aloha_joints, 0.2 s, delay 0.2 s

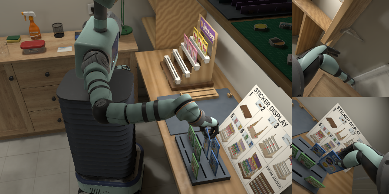R joints 42 85 -18 76 119 -76 4, 539 -513 1069, 7 2 -100, 96 28 7, 0, tips 13 34 104, 18 49 106, 3 46 105. L joints -45 51 -49 112 -57 -99 169, 66 375 730, 47 33 -82, -67 -47 -57, 81, tips 13 10 103, 18 -89 104, 3 -90 105. Torso joints 253. Base. Camera 385 -1281 1844, -8 78 -62, 100 9 -1
[-0.787, 0.888, -0.848, 1.947, -0.989, -1.734, 2.945, 1.00, 0.013, 0.010, 0.103, 0.018, -0.089, 0.104, 0.003, -0.090, 0.105, 0.726, 1.490, -0.320, 1.327, 2.073, -1.328, 0.061, 0.00, 0.013, 0.034, 0.104, 0.018, 0.049, 0.106, 0.003, 0.046, 0.105, 0.253, 0.000, 0.000, 0.000]

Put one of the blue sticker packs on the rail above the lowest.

[-0.786, 0.888, -0.848, 1.947, -0.989, -1.734, 2.945, 1.00, 0.013, 0.010, 0.103, 0.018, -0.089, 0.104, 0.003, -0.090, 0.105, 0.720, 1.571, -0.356, 1.688, 1.958, -1.249, 0.403, 0.01, 0.012, 0.039, 0.102, 0.018, 0.047, 0.105, 0.004, 0.042, 0.104, 0.252, 0.000, 0.000, 0.000]
